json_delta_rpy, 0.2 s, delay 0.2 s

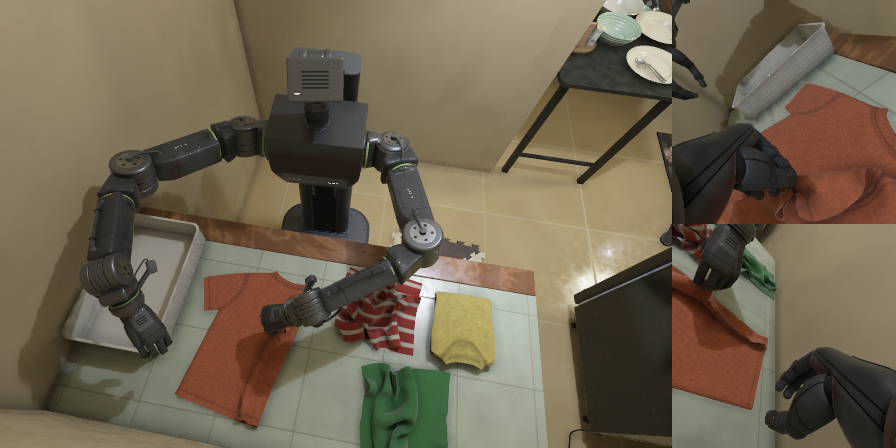R 645 -271 1052, 20 -15 -97, 59 81 0, 22, tips 13 22 104, 18 57 105, 4 57 105, -11 57 102, -23 58 92. L 543 -38 935, 0 0 -100, -11 99 0, 0, tips 12 -37 105, 16 -42 105, 1 -41 106, -11 -38 103, -23 -40 92. Base. Camera 752 120 1909, -46 -4 -89, -12 99 2

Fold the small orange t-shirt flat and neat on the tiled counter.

{"left": {"position": {"x": -0.5, "y": -3.5, "z": -1.9}, "rotation": {"roll": 2.1, "pitch": -0.5, "yaw": 0.5}}}
